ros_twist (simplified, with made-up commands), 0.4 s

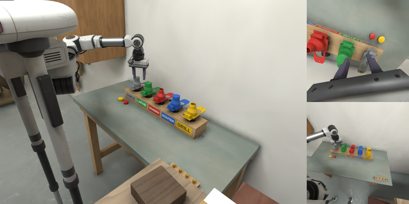R 713 11 198, 9 4 -100, -44 90 -1, 51. Base. Camera -78 -742 640, 68 54 -49, 64 -77 3

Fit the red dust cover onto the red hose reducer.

twist: {linear: {x: -0.100, y: 0.154, z: -0.180}, angular: {x: 0.10, y: -0.21, z: 0.01}}
gripper: {position: 0.051}
cmd_vel: {linear: {x: 0.000, y: 0.000}, angular: {z: 0.000}}
